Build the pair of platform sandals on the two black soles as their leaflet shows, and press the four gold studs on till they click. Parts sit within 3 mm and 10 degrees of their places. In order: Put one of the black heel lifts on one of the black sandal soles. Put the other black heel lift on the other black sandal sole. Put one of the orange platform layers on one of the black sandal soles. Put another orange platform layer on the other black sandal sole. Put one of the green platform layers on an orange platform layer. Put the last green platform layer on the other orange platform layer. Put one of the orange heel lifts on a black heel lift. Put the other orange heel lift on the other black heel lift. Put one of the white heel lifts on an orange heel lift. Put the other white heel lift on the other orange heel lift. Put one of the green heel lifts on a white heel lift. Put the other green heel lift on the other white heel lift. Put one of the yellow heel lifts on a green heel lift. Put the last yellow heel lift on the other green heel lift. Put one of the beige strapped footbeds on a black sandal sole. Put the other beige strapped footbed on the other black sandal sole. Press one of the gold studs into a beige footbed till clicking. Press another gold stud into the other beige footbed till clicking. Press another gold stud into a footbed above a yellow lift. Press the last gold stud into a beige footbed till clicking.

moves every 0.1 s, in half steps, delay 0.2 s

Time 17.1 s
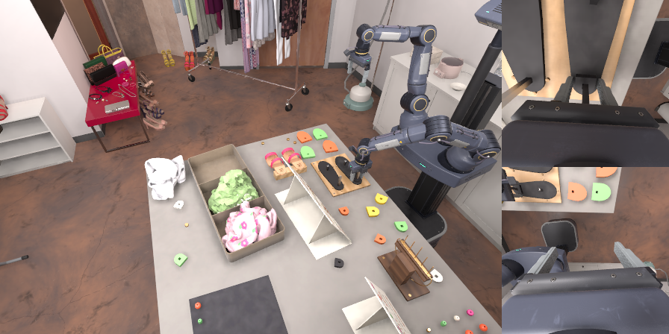C545 R632700611500600500460500592110e709654620 L626800516500600500596500529052e680693486

L504478499
L504456499499500498500
L502424499
L505400496
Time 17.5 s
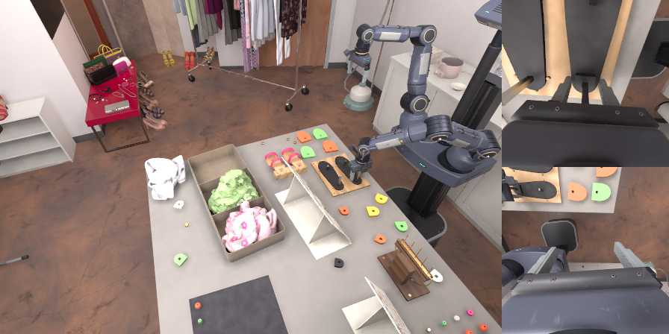C545 R632700611500600500460500592110e709654620 L626797516500600500596500529052e681692486

L527398478
L554420456500500500503
L575448435
L587468426
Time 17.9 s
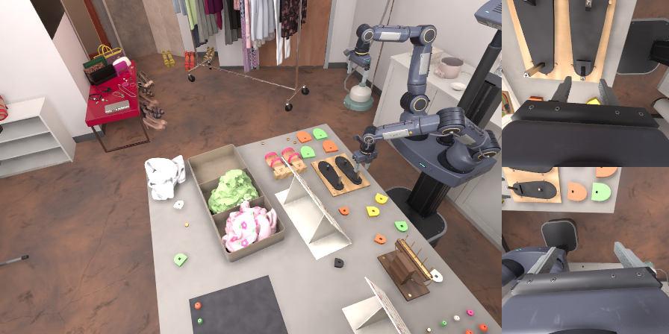C545 R632700611500600500460500592110e709654620 L629778514500600500596500529052e688682484

L598478419
L596480421
L598480419
L598480419
